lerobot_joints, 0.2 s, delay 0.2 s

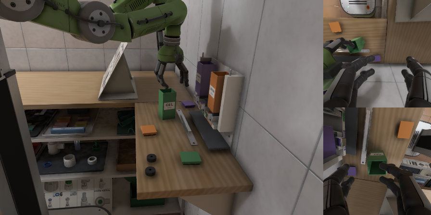R joints -37 13 46 41 144 122 -17, 479 137 145, -3 10 -99, -97 -23 0, 69, tips 18 -72 146, 18 13 147, -18 13 146, -18 -66 147. L joints 8 -19 73 70 71 -160 -28, 481 250 247, 11 0 -99, 1 100 0, 72, tips 18 75 146, 18 -13 147, -18 -13 147, -18 70 147. Torso joints 806. Base. Camera 344 -684 404, 12 91 -40, 99 -12 2
{"right_j1.pos": -37.4, "right_j2.pos": 13.1, "right_j3.pos": 46.4, "right_j4.pos": 41.5, "right_j5.pos": 143.5, "right_j6.pos": 122.0, "right_j7.pos": -16.8, "right_grip.pos": 54, "right_thumb_x.pos": 18.3, "right_thumb_y.pos": -71.8, "right_thumb_z.pos": 146.0, "right_index_x.pos": 18.4, "right_index_y.pos": 12.8, "right_index_z.pos": 146.6, "right_middle_x.pos": -18.4, "right_middle_y.pos": 12.5, "right_middle_z.pos": 146.2, "right_ring_x.pos": -18.4, "right_ring_y.pos": -66.1, "right_ring_z.pos": 146.9, "left_j1.pos": 7.7, "left_j2.pos": -19.5, "left_j3.pos": 72.5, "left_j4.pos": 70.2, "left_j5.pos": 71.1, "left_j6.pos": -159.7, "left_j7.pos": -27.8, "left_grip.pos": 57, "left_thumb_x.pos": 18.2, "left_thumb_y.pos": 75.2, "left_thumb_z.pos": 145.5, "left_index_x.pos": 18.4, "left_index_y.pos": -12.8, "left_index_z.pos": 146.8, "left_middle_x.pos": -18.4, "left_middle_y.pos": -13.2, "left_middle_z.pos": 146.5, "left_ring_x.pos": -18.4, "left_ring_y.pos": 70.4, "left_ring_z.pos": 146.6, "t1.pos": 806.0, "forward.pos": 0.0, "left.pos": 0.0, "turn_left.pos": 0.0}

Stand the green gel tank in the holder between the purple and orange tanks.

{"right_j1.pos": -37.4, "right_j2.pos": 13.1, "right_j3.pos": 46.4, "right_j4.pos": 41.5, "right_j5.pos": 143.5, "right_j6.pos": 122.0, "right_j7.pos": -16.7, "right_grip.pos": 47, "right_thumb_x.pos": 18.3, "right_thumb_y.pos": -50.7, "right_thumb_z.pos": 148.3, "right_index_x.pos": 18.4, "right_index_y.pos": 24.5, "right_index_z.pos": 147.1, "right_middle_x.pos": -18.4, "right_middle_y.pos": 25.0, "right_middle_z.pos": 147.3, "right_ring_x.pos": -18.4, "right_ring_y.pos": -52.2, "right_ring_z.pos": 149.1, "left_j1.pos": 7.7, "left_j2.pos": -19.5, "left_j3.pos": 72.5, "left_j4.pos": 70.2, "left_j5.pos": 71.1, "left_j6.pos": -159.7, "left_j7.pos": -27.8, "left_grip.pos": 57, "left_thumb_x.pos": 18.6, "left_thumb_y.pos": 75.3, "left_thumb_z.pos": 145.8, "left_index_x.pos": 18.4, "left_index_y.pos": -12.6, "left_index_z.pos": 146.4, "left_middle_x.pos": -18.4, "left_middle_y.pos": -13.1, "left_middle_z.pos": 146.6, "left_ring_x.pos": -18.4, "left_ring_y.pos": 69.6, "left_ring_z.pos": 146.3, "t1.pos": 806.0, "forward.pos": 0.0, "left.pos": -0.1, "turn_left.pos": 0.0}
